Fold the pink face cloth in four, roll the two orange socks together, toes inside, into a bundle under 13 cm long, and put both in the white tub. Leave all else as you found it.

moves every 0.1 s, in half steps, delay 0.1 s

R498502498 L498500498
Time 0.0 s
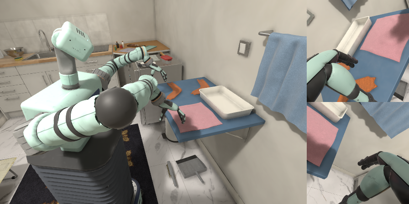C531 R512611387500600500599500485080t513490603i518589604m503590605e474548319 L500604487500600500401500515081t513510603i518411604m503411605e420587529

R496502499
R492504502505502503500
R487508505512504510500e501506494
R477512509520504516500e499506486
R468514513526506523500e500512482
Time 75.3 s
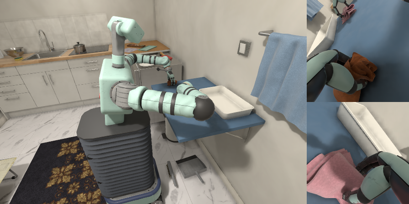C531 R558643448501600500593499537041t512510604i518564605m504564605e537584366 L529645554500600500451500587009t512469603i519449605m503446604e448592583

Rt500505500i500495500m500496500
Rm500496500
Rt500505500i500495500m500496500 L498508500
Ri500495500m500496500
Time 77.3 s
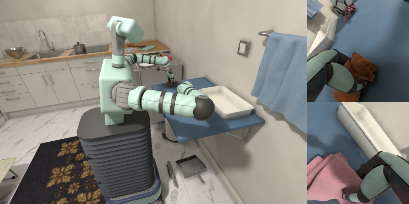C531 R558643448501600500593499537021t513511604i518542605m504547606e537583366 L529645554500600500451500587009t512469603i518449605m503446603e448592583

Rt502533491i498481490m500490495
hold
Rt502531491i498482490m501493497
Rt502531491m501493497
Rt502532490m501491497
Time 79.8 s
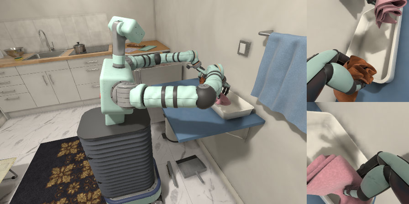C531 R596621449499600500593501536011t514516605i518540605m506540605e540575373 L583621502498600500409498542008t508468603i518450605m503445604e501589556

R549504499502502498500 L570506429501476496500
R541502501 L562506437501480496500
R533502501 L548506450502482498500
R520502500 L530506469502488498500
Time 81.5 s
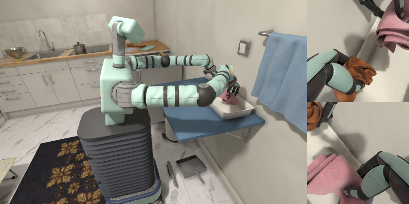C531 R609621449500600501594500535010t514517605i518540605m504539606e541578381 L601622485500600500402500522007t507468603i518451605m503445604e515586529

hold
R496528499498500500500 L496526501
R496556499e502520508 L497552503
R496568499500502500500 L497566503
R496568499 L496568501
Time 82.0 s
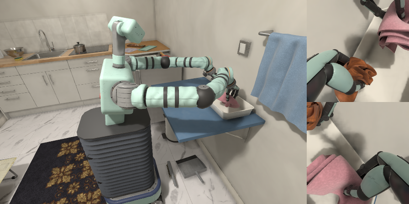C531 R609627449500600500594501535010t514517605i518540605m504539606e541580381 L601627485500600500402500522007t507468603i518451605m503445604e515589529

R496560501 L496560499
R496546501 L496546499
R496524499 L496524501
R496510499 L496508501
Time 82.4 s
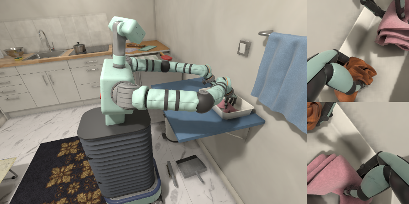C531 R609640449500600500594500534010t514517605i518540605m504539606e541587382 L601640485500600500403499522007t507468603i518451605m503445604e514596528

hold
hold
hold
hold
L500500500
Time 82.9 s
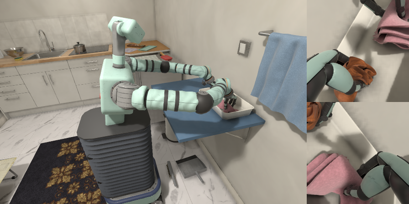C531 R609641449500600500594500534010t514517605i518540605m504539605e541587382 L601641485500600500402500522007t507468603i518451605m503445604e514597528

hold
L498500498
hold
hold
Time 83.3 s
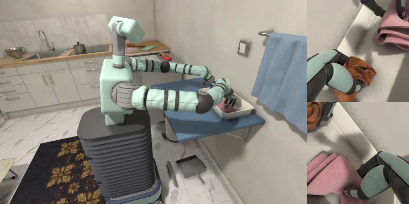C531 R609641449500600500594500534010t514517605i518540605m504539605e541587382 L601641485500600500402500522007t507468603i518451605m503445604e514597528

R498502500t501533489i497482490 L498500500t508478490
Rt500523495i499494497m500502499 L498498500t507489497i499505498m501500500
R498502500t499501500i500520503m499524502 Lt506514503i500485502m500486502
R498502500500498498500t499484500i501533502m500539501 Lt506531502i500471501m500481501
Rt499480499i500536499m500534499 Lt505534500i499470499m500479500
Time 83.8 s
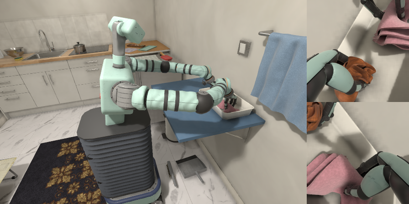C531 R609640449500600500594500534019t514518605i518549607m503551607e541587382 L601641485500600500402500522019t510473604i518444606m504438606e514596528

R496502499500500500500t499478498i498531495m501525496 Lt502529498i499477498m500485499
Rt499489498i498522494m501517495 Lt500512498i500492498
Rt499497500i498514495m500508498 Lt499502500i500499500m500497500
Rt500502500i500500501m500500501 Li500503500
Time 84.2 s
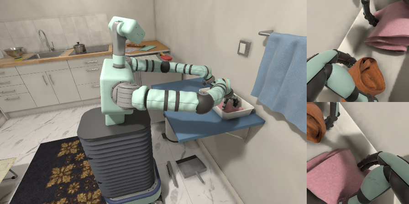C531 R609641448500600500594500535076t513496604i517586603m504584604e541587382 L601641485500600500402499522072t513504604i518418605m504420605e514596528

Ri501493503m499495502 L496500501
Ri501491503
R498500500
R498498500
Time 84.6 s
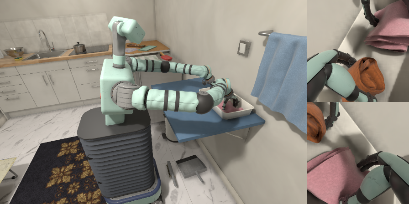C531 R609641448500600500594500535069t513499604i518581605m503581605e541587382 L601641485500600500402500522069t512502605i518421605m504420606e514596528

L496498501
hold
R496498501 L498498500
R496496501 L498496500
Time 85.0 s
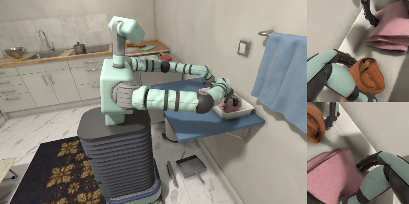C531 R609640449500600500594500535069t513499604i518580605m503580605e541587382 L601640485500600500402499522069t512502605i517421605m504420606e514596528

R498494500 L496492499498500498500
R498480498 L496480499
R496464499 L496464501
R496442501 L496442501
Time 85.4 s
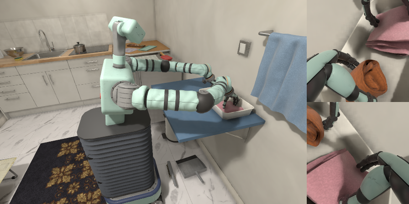C531 R609637449500600500594500535068t513499604i518580605m503580605e541586381 L601637485500600499402500522069t512502605i517421605m504420606e514595529

R496422499 L494424501e506452501
R482410492 L480410502
R466408483 L460406503
R438428469 L431428505
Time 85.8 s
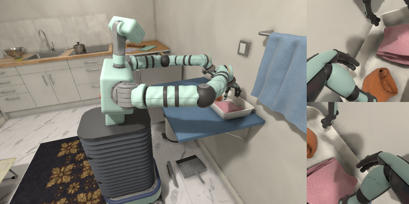C531 R607619447500600500594500535068t513499604i518580605m503580605e541578379 L599619486500600499402501522069t512502605i517421605m504420606e514586532

R416454455e473458426 L405454507
R405474449 L391474508500500502500
R402482448 L389484508
R407486449 L393488509
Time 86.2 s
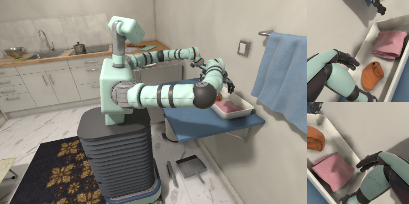C531 R589609438501600500594499535068t513499604i518580605m503580605e535568364 L578609487502600500402502522069t512502605i517421605m504420606e508581546

R414490453 L403490507
R428492463 L419492506
R447494473 L440494505
R470498484 L466498503
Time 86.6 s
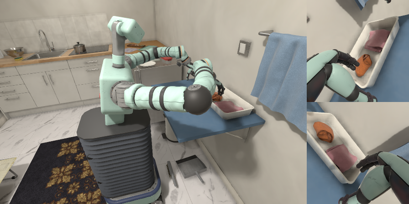C531 R572606429501600500594499535068t513499604i518580605m503580605e527564350 L559607488501600500402501522069t512502605i517421605m504420606e500577557

hold
hold
hold
hold
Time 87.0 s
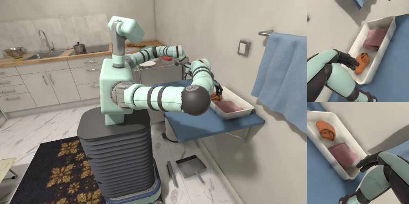C531 R570606427500600500594500535068t513499604i518580605m503580605e525563348 L557607489500600500402500522069t512502605i517421605m504420606e498576559

hold
hold
hold
hold
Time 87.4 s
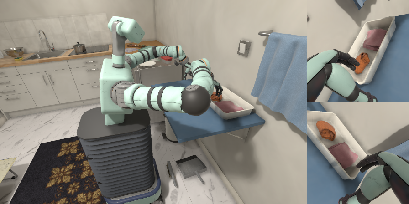C531 R570606427500600500594500535068t513499604i518580605m503580605e525563348 L557606488500600500402500522069t512502605i517421605m504420606e498575559

hold
hold
hold
hold
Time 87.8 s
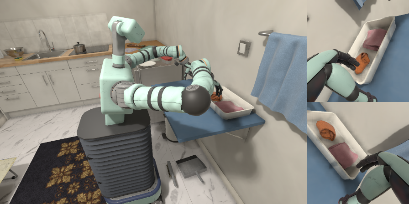C531 R570606427500600500594500535068t513499604i518580605m503580605e525563348 L557606488500600500402500522069t512502605i517421605m504420606e498576559

hold
hold
hold
hold
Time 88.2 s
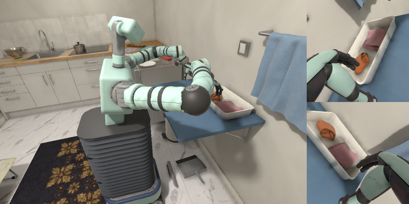C531 R570606427500600500594500535068t513499604i518580605m503580605e525563348 L557606488500600500402500522069t512502605i517421605m504420606e498576559

done
